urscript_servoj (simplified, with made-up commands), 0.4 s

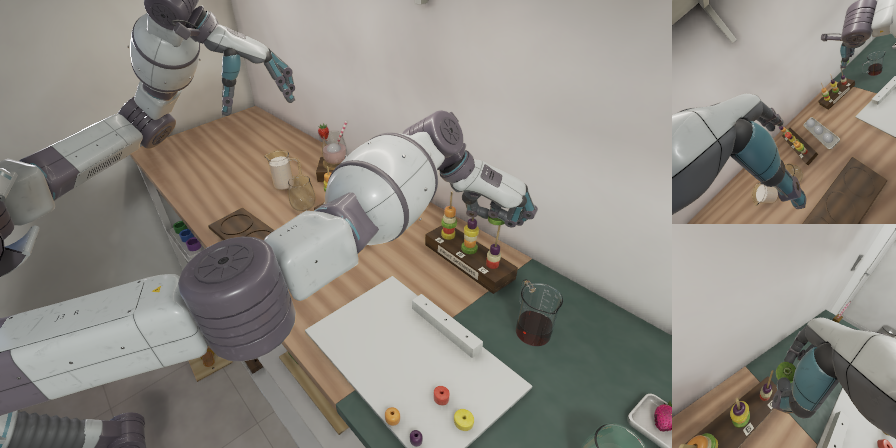R joints 128 14 -96 50 -119 73 -86, 1075 -95 179, 21 19 -96, 67 -74 0, 15, tips 24 33 133, 26 82 135, 9 56 78. L joints 113 50 -38 112 68 -112 45, 689 273 398, 0 0 -100, -100 0 0, 119, tips 22 14 152, 30 -130 154, 6 -130 154. Torso joints 366. Base. Camera 584 -699 756, 19 78 -60, 94 -32 -11
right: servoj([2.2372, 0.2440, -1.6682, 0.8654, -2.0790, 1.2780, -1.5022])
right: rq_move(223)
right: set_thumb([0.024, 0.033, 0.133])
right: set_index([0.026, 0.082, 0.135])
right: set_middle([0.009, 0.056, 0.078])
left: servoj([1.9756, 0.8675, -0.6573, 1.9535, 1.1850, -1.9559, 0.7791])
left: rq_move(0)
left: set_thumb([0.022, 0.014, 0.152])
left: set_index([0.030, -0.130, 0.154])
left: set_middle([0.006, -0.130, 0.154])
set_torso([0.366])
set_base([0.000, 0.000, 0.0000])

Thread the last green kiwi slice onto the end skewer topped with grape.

right: servoj([2.2222, 0.1964, -1.6479, 0.7616, -2.0500, 1.2497, -1.5509])
right: rq_move(255)
right: set_thumb([0.024, 0.037, 0.131])
right: set_index([0.026, 0.077, 0.133])
left: servoj([1.9746, 0.8683, -0.6570, 1.9524, 1.1850, -1.9545, 0.7780])
set_base([0.000, 0.000, 0.0001])
